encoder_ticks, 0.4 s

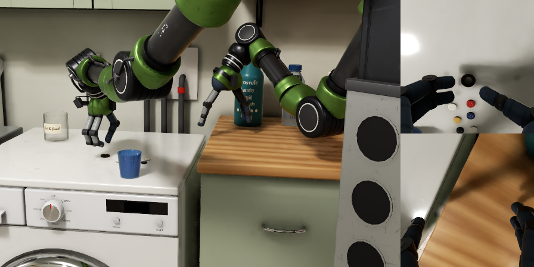R joints 7 25 100 43 -111 114, 601 -219 101, 6 -1 -100, -21 -98 0, 126, tips 0 -75 146, 12 74 147, -12 74 147. L joints -7 50 44 34 -71 120, 768 83 35, 0 0 -100, 47 -88 0, 32, tips 0 25 129, 12 -24 131, -12 -24 131. Torso joints 597. Camera -525 749 406, 77 -60 -23, -61 -79 1
2133,2328,3186,2535,788,3343,126,0,-75,146,12,74,147,-12,74,147,1972,2613,2551,2431,1236,3417,32,0,25,129,12,-24,131,-12,-24,131,597

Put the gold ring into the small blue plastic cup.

2133,2328,3185,2535,788,3343,126,0,-75,146,12,74,147,-12,74,147,1972,2619,2515,2438,1260,3402,32,0,25,129,12,-24,131,-12,-24,131,597
